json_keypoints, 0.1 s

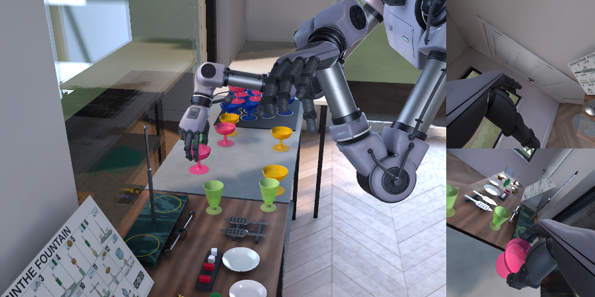R 589 -137 118, 0 0 -100, 34 94 0, 65, tips 15 7 124, 24 87 125, 5 88 125, -11 40 59, -27 37 55. L 387 465 476, 10 57 -81, -68 -56 -48, 96, tips 15 12 123, 26 -105 124, 5 -106 125, -16 -106 122, -40 -102 103. Base. Camera 470 1165 762, 3 -90 -44, -100 -3 -1
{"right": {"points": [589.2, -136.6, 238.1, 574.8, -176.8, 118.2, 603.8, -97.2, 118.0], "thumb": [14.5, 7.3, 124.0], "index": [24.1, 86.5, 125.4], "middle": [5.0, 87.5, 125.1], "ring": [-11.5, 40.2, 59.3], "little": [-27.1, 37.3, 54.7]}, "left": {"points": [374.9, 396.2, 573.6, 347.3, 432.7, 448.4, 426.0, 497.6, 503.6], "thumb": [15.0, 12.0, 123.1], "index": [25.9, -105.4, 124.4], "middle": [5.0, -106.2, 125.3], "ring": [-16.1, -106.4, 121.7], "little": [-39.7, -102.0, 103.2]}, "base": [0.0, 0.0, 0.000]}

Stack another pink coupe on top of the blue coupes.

{"right": {"points": [589.8, -136.7, 240.5, 577.2, -169.9, 120.6, 601.1, -104.1, 120.3], "thumb": [15.6, 21.6, 123.5], "index": [23.1, 77.5, 125.1], "middle": [5.0, 81.2, 124.3], "ring": [-11.5, 41.3, 57.1], "little": [-27.1, 37.8, 52.9]}, "left": {"points": [374.9, 396.2, 573.5, 347.2, 432.7, 448.4, 425.9, 497.6, 503.6]}, "base": [0.0, 0.1, 0.000]}
